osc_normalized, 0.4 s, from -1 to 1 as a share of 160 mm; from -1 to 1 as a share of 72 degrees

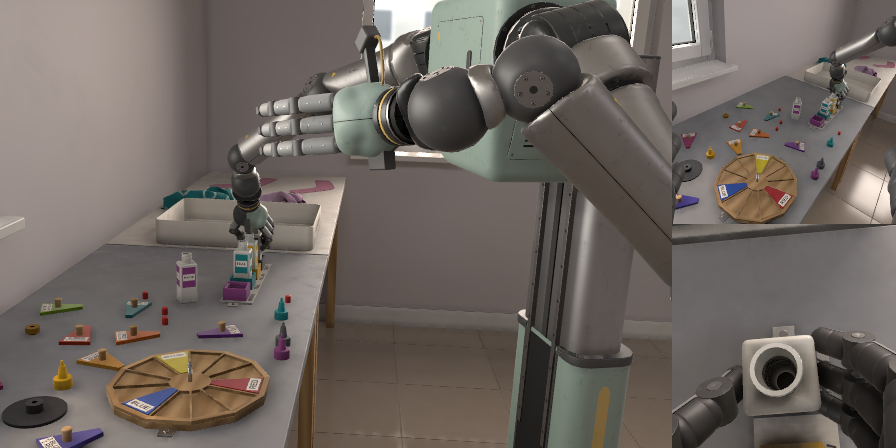R 379 -843 89, -14 -58 -80, -97 24 0, 37, tips 0 -29 145, 23 25 147, 0 26 146, -23 26 146. L 379 224 507, 33 -93 -16, -94 -34 4, 126, tips 0 76 145, 23 -74 147, 0 -74 147, -23 -74 147. Base. Camera 526 1053 585, -19 -95 -23, -98 19 4

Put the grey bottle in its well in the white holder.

[0.000, 0.000, 0.000, 0.001, 0.001, -0.008, 0.50, 0.000, -0.075, 0.023, 0.000, 0.043, 0.012, 0.000, 0.025, 0.007, 0.000, 0.035, 0.010, 0.000, 0.000, 0.000, 0.000, 0.000, 0.000, -1.00, 0.000, 0.000, 0.000, 0.000, 0.000, 0.000, 0.000, 0.000, 0.000, 0.000, 0.000, 0.000, 0.000, 0.000, 0.000]
